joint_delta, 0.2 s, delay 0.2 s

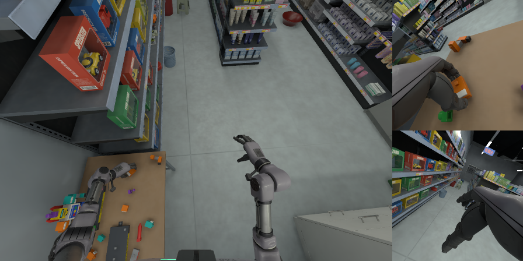R joints -21 4 136 20 -58 0, 404 -213 330, 31 29 -90, 93 8 35, 96, tips 15 -12 123, 26 105 124, 5 106 125, -16 106 122, -40 102 103. L joints -5 32 61 80 -48 -83, 327 459 19, 0 0 -100, -76 65 0, 52, tips 15 -14 124, 23 -80 125, 5 -80 125, -11 -40 64, -27 -37 58. Torso joints 670. Base. Head 0 66. Camera 219 0 980, 41 0 -91, 0 -100 0

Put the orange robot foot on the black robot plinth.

R500501500500500500500t500500500i500500500m500500500r500500500 L442501662315479830485t501486498i499508499m500508499r500500495l500500496 B500500500
